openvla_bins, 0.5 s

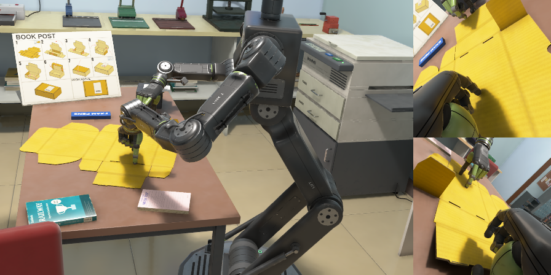R -231 -83 1957, -21 98 6, -31 -1 -95, 28, tips 15 16 107, 17 75 108, 6 43 74, -10 40 66, -21 39 59. L -243 55 1673, -9 91 41, 18 42 -89, 54, tips 15 1 124, 14 -94 125, 6 -43 74, -10 -40 66, -21 -39 59. Base. Camera 762, 8 -91 -40

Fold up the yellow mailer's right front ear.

129 115 109 154 135 120 61 129 129 127 128 128 128 128 128 128 128 128 128 128 128 128 128 128 128 128 128 128 105 128 125 129 129 129 128 128 128 128 128 128 128 128 128 128 128 128 128
